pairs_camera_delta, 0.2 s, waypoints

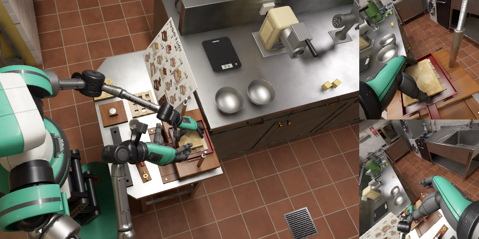R -18 53 956, 29 -44 85, 82 57 2, 96, tips 15 -12 123, 21 106 124, 4 106 125, -13 107 122, -28 104 102. L 43 87 1384, -1 66 75, -95 22 -21, 96, tips 14 12 123, 21 -108 123, 4 -108 124, -13 -108 121, -29 -104 102. Base. Camera 1424, 9 -42 -90

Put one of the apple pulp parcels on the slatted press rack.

R: position x=-1 y=+0 z=+0 rotation rx=+0.0 ry=+0.0 rz=-0.1 | L: position x=+10 y=+1 z=+3 rotation rx=+0.1 ry=+0.5 rz=-0.6 grip=-6 thumb thumb_x=+0 thumb_y=-31 thumb_z=+4 index index_x=+0 index_y=+14 index_z=+4 middle middle_x=+0 middle_y=+9 middle_z=+1 ring ring_x=+1 ring_y=+7 ring_z=+2 little little_x=+0 little_y=+4 little_z=+2
